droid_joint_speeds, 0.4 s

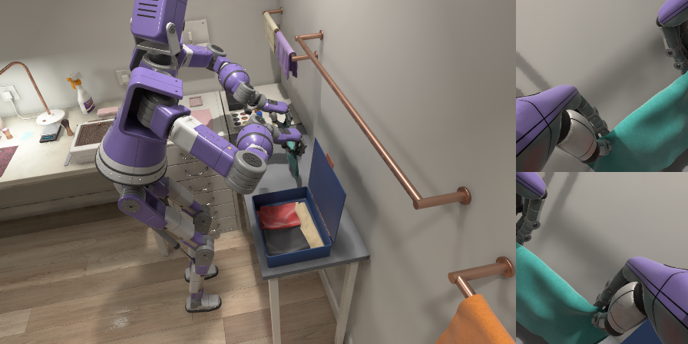R joints 84 44 -92 123 7 -72 85, 490 -72 899, 28 4 -96, 95 15 28, 0, tips 15 38 124, 21 53 126, 4 53 126, -12 55 121. L joints 79 49 -86 124 7 -68 80, 490 99 899, 28 -5 -96, -95 15 -28, 0, tips 15 -40 124, 21 -54 125, 4 -51 125, -13 -47 122. Torso joints 459. Base. Camera 217 -1143 1757, 9 75 -65, 98 -17 -6

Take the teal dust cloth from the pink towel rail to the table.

[-0.17, -0.06, -0.03, -0.19, -0.20, 0.13, 0.06, 1.00, 0.000, 0.000, 0.000, 0.000, 0.000, 0.000, 0.000, 0.000, 0.000, 0.000, 0.000, 0.000, -0.17, -0.05, -0.03, -0.20, -0.19, 0.16, 0.06, 1.00, 0.000, 0.000, 0.000, 0.000, 0.000, 0.000, 0.000, 0.000, 0.000, 0.000, 0.000, 0.000, 0.000, 0.000, 0.000, 0.000]
